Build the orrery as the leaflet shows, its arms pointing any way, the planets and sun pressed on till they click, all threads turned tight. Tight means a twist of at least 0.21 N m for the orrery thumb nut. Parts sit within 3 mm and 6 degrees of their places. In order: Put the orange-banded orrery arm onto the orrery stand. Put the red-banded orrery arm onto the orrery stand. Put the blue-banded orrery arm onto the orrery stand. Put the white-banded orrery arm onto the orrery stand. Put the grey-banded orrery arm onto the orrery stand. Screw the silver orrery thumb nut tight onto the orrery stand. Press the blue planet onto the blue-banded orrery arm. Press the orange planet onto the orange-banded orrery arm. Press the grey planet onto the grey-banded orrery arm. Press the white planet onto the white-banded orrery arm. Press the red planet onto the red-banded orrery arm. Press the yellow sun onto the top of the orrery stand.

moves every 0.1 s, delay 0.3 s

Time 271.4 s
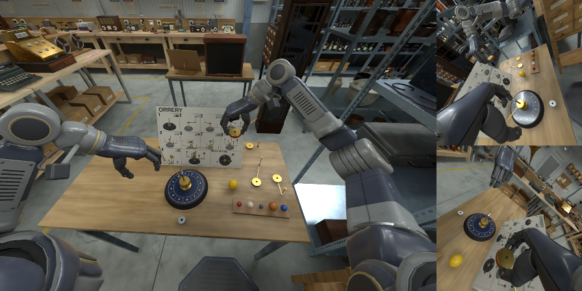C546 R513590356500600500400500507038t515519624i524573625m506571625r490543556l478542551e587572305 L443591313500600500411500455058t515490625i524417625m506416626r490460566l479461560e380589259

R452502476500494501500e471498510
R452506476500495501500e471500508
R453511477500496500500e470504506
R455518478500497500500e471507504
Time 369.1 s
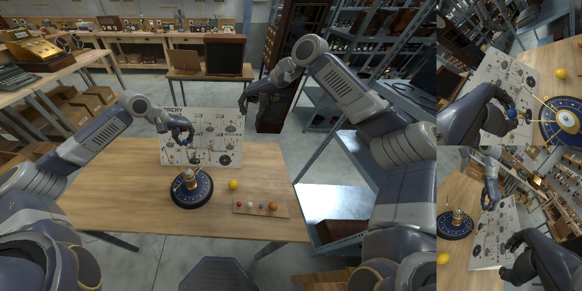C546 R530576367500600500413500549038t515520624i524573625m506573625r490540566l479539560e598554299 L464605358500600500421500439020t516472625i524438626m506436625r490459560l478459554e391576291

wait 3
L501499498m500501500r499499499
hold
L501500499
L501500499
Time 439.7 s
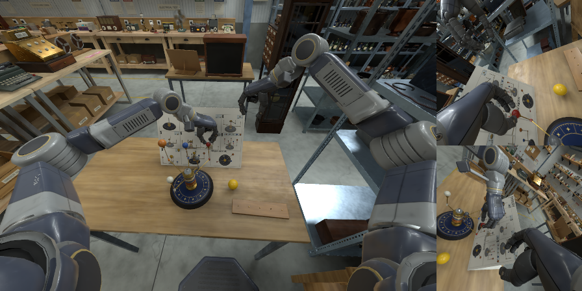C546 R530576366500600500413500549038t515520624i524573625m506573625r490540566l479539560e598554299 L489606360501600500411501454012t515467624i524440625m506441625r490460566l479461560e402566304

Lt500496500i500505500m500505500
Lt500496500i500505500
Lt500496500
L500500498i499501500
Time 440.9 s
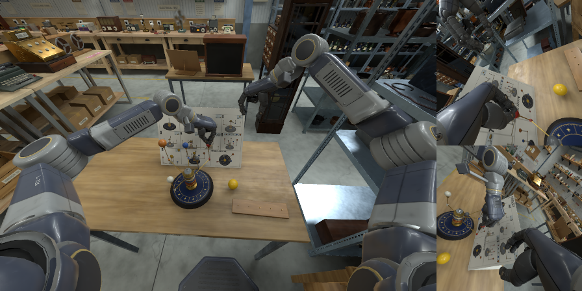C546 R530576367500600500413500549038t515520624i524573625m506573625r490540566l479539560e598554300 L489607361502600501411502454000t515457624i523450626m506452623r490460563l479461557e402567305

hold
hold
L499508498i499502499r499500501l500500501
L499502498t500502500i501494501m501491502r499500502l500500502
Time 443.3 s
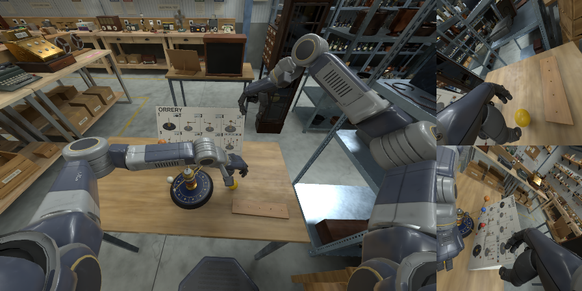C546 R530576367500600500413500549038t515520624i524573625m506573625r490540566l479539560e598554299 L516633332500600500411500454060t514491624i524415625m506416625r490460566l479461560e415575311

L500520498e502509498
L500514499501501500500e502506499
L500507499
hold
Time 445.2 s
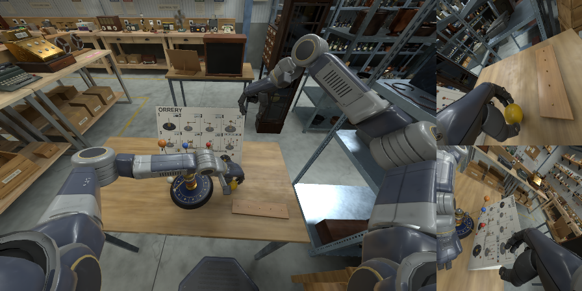C546 R530576367500600500413500549038t515520624i524573625m506573625r490540566l479539560e598554299 L516646332500600501411500455041t515483624i524427626m506427626r490460566l479461560e416582309

L499480499500501500500t503465489i498519495m499518494r500500497l501500497
L494467497500503500500
L487457494500506500500r500500497l500500498
L478454491500509500500e476472493
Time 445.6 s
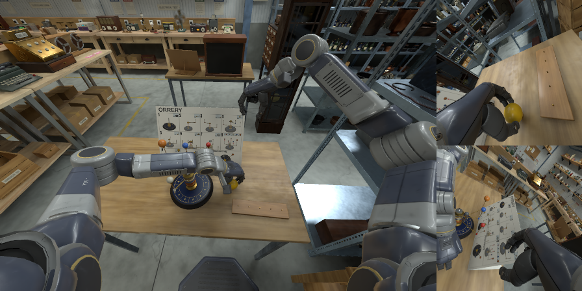C546 R530576367500600500413500549038t515520624i524573625m506573625r490540566l479539560e598554299 L516644332500600500411500455037t515479624i524428625m506427625r490460563l479461556e416581309

L469456490500510500500t503465488r500499497l500499498e469474486
L463460491499511500500e467481480
L460464492499512500500e467487476
L457467495500512500500i497518495r500499498l500499499
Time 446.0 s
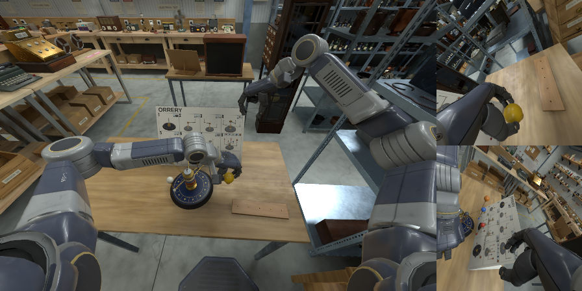C546 R530576366500600500413500549038t515520624i524573625m506573625r490540566l479539560e598554299 L509626330500600501406500465036t515480624i525429625m505428625r490460560l479461554e409571308

L454470498500513500500
L453474502499514500500
L453478507499514501500t504465488r499499499l500499499e486502482
L459486511499512501500e491501488
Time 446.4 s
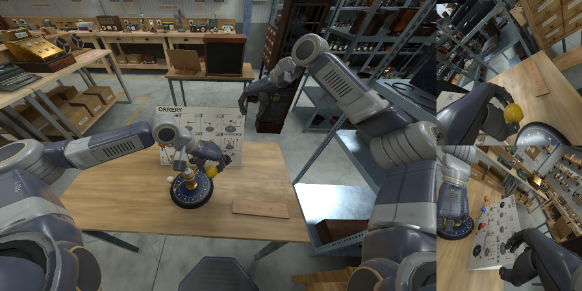C546 R530576367500600500413500549038t515520624i524573625m506573625r490540566l479539560e598554299 L491610328500600501402501481036t515480624i524428625m505428625r490459557l479459552e394565298

L469495512499510500500e496503494
L482500509499507500500
L493500504
hold
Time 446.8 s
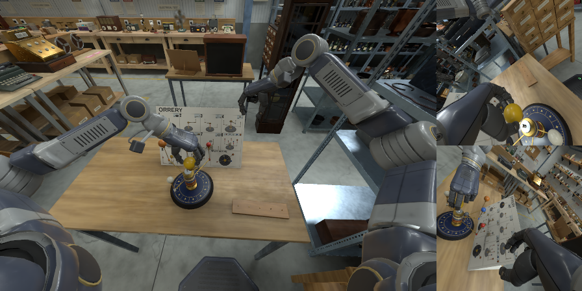C546 R530576367500600500413500549038t515520624i524573625m506573625r490540566l479539560e598554300 L472602331501600500400501501036t515480624i524428625m505428625r490458556l478458551e387566288

hold
R500499498
L500500499
L501500499
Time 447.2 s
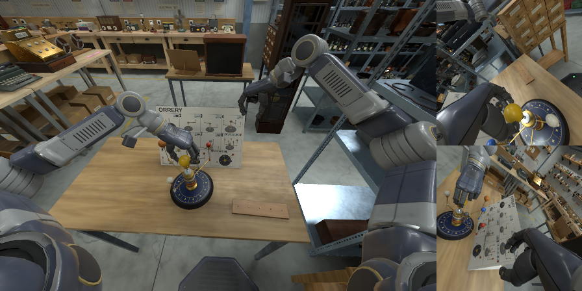C546 R530577367500600500413500549038t515520624i524573625m506573625r490540566l479539560e598554299 L469603333501600499400501505036t515480624i524428625m505428625r490458556l478458551e386567288

L501500499
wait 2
L501505498
L502510498
L501510498
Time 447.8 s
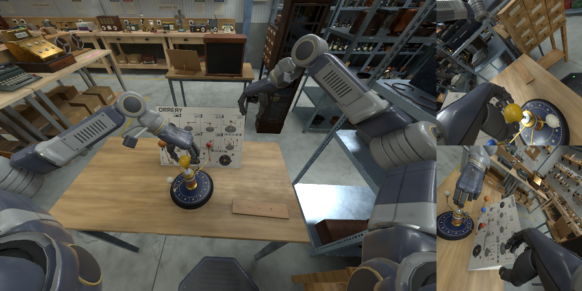C546 R530576367500600500413500549038t515520624i524573625m506573625r490540566l479539560e598554299 L469603333500600499400500505036t515480624i524428625m505428625r490458556l478458551e387567288

L500507499
L500506499
L501505499501500500500
L501503498t502465488r500499500
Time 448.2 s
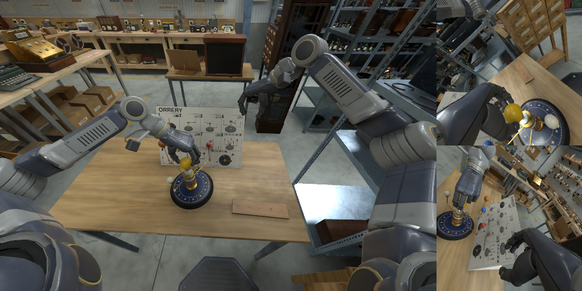C546 R530576367500600500413500549038t515520624i524573625m506573625r490540566l479539560e598554299 L470606333500600499400500505036t515480624i524428625m505428625r490458556l478458551e387569288

hold
hold
hold
L501501499t504458483i497521493m501520492
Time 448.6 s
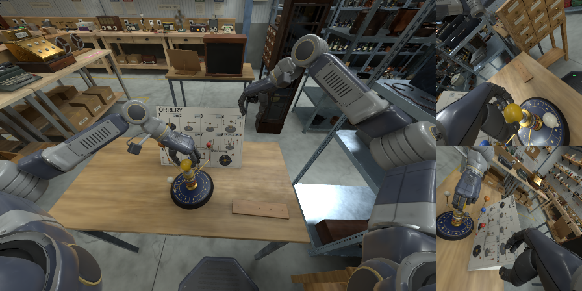C546 R530576367500600500413500549038t515520624i524573625m506573625r490540566l479539560e598554300 L470608333500600500400500505036t515480624i524428625m505429625r490458556l478458551e387570287

L501503499t504456482i497522493
L501505499m500521492
L501508499
L501511499t505456482
L501513499
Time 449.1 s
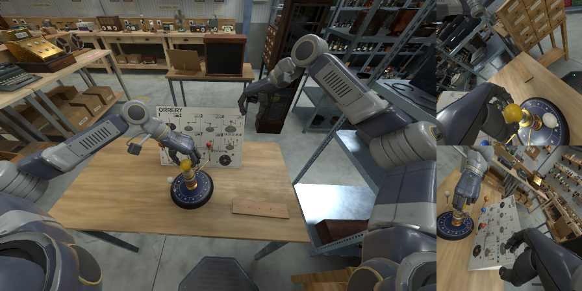C546 R530576367500600500413500549038t515520624i524573625m506573625r490540566l479539560e598554300 L470608333500600500400500505036t515480624i523429625m506428625r490457556l478458551e387571287

L501514500e501505500
L501515500e501505500
Le501505500
hold
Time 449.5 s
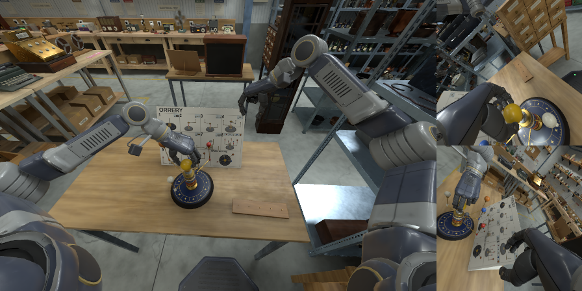C546 R530576367500600500413500549038t515520624i524573625m506573625r490540566l479539560e598554300 L470609334501600501400501505036t514481624i523429625m506429625r490457556l478458551e387572288

hold
L500511499t502476495i499511498m500511497
L500508499t500499500i500500501m500501500
L500505500t500501500i500498500m500499500
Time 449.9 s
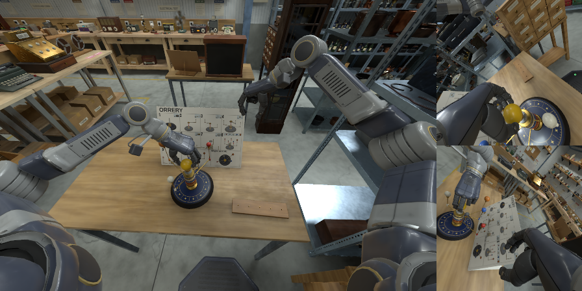C546 R530577367500600500413500549038t515520624i524573625m506573625r490540566l479539560e598555301 L470609334500600501400500505037t514481624i523430625m506429624r490457556l478458551e387571289

L500501499t500502500i500497500m500497500
L500493498t500502499i500497499m500496500
L500484498t500506499i500492500m500492500r500501502l500501501
L500472498t501505500r500501504l501503503
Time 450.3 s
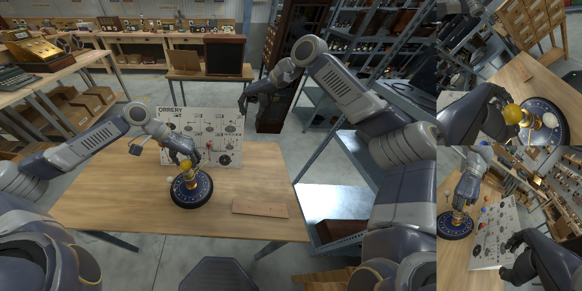C546 R530577367500600500413500549038t515520624i524573625m506573625r490540566l479539560e597554300 L470610333500600500400500505042t514485624i524427625m506428625r490457556l478458551e386570287

L500461499t501502501l500501504e502478506
L501453499m500498501r500501507l500501503
Re499500500 L501450499r500501505l500499504e505471508
L500450499t500499500r500501505l501501504e506470507
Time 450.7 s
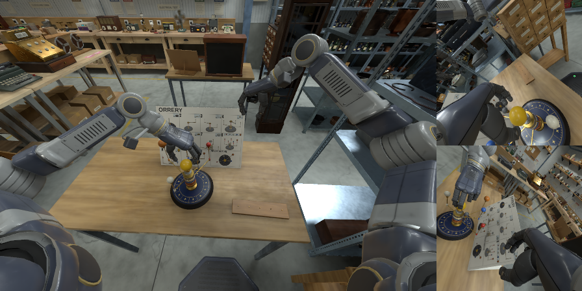C546 R530576367500600500413500549038t515520624i524573625m506573625r490540566l479539560e598554300 L470601333500600500400500505054t515490624i524420625m506420625r490459559l478460553e387568288

L500451499r500500502l501501504
L500460498
L500473498
L500486499
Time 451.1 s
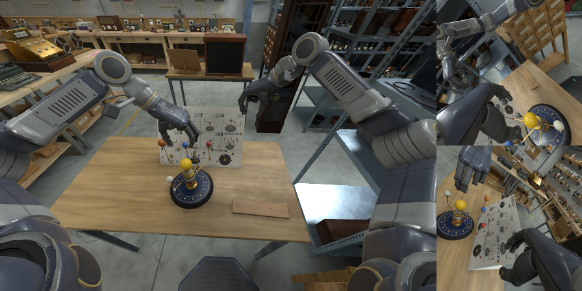C546 R530576366500600500413500549038t515520624i524573625m506573625r490540566l479539560e598553299 L470578333500600500400500505054t515488624i524419625m506419626r490460565l478461558e388554290

hold
hold
hold
hold
